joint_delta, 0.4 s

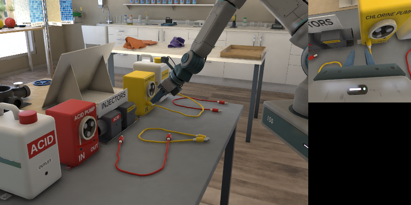R joints 72 48 34 119 24 -26 133, 492 -385 93, 55 -39 -74, -58 -82 0, 30. Torso joints 588. Base. Camera 661 727 472, -14 -93 -33, -99 14 0

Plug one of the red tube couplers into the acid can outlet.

R294475482525764325559503 B500500500
